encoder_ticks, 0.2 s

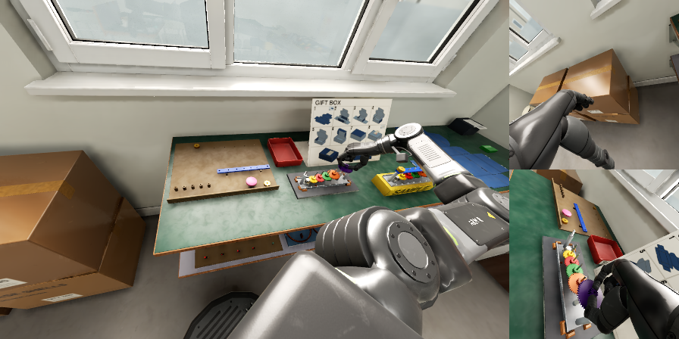R joints 114 124 -103 70 121 -78 -77, 159 -703 92, 5 5 -100, 95 31 6, 3, tips 19 34 106, 20 57 108, 6 45 63, -10 43 56, -22 42 51. L joints 110 66 -82 128 72 -84 62, 450 241 248, 0 0 -100, -100 0 0, 96, tips 15 12 123, 21 -106 124, 4 -106 125, -13 -107 122, -28 -104 102. Torso joints 196. Base. Head -46 41. Camera 120 -62 559, 42 -54 -73, -71 -70 10
3350,3461,876,2841,3428,1165,1178,3,19,34,106,20,57,108,6,45,63,-10,43,56,-22,42,51,3294,2800,1110,3507,2867,1094,2759,96,15,12,123,21,-106,124,4,-106,125,-13,-107,122,-28,-104,102,196,0,0,2048,1528,2518

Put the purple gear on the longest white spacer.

3354,3463,868,2841,3428,1170,1174,0,20,41,102,20,51,104,6,46,63,-11,43,55,-22,42,51,3294,2800,1110,3507,2867,1094,2758,96,15,12,123,21,-106,124,4,-106,125,-13,-107,122,-28,-104,102,196,0,0,2048,1528,2518
